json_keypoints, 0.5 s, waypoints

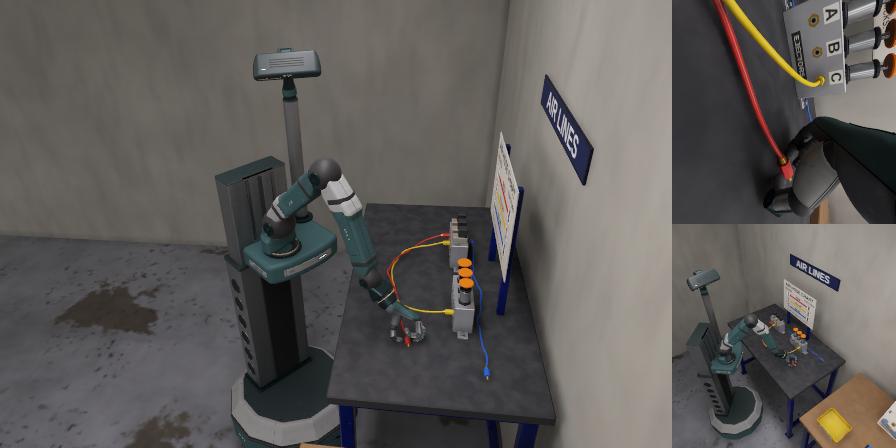R 596 91 0, 42 -38 -82, 67 75 0, 17, tips 17 24 106, 17 69 108, 7 44 74. Base. Camera 1401 -788 1190, -67 52 -53, 63 77 -5
{"arm": {"points": [545.4, 136.1, 98.6, 583.9, 76.8, -0.1, 608.7, 104.5, -0.1], "thumb": [16.7, 24.4, 106.2], "index": [17.0, 69.2, 107.5], "middle": [6.6, 43.8, 74.0]}, "base": [0.0, 0.0, 0.000]}

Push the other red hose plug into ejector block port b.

{"arm": {"points": [545.5, 135.9, 98.2, 586.2, 79.1, -0.5, 606.4, 101.7, -0.5], "thumb": [16.5, 24.8, 106.2], "index": [17.7, 60.5, 107.4], "middle": [6.6, 43.8, 74.1]}}
